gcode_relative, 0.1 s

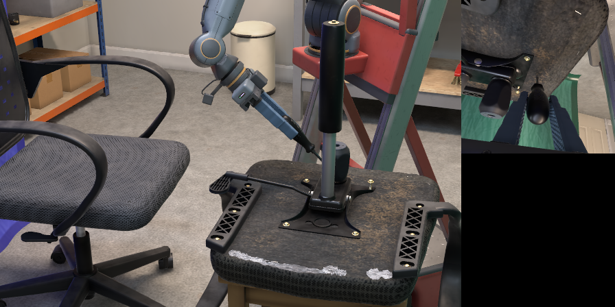R 387 336 750, -62 36 -69, -50 -87 -1, 34. Camera 1140 1846 1443, -34 -85 -41, -93 38 -2

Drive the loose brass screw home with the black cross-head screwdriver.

G91 G1 X0.0 Y0.0 Z0.0 A-0.1 B-0.3 C0.0 S28.7
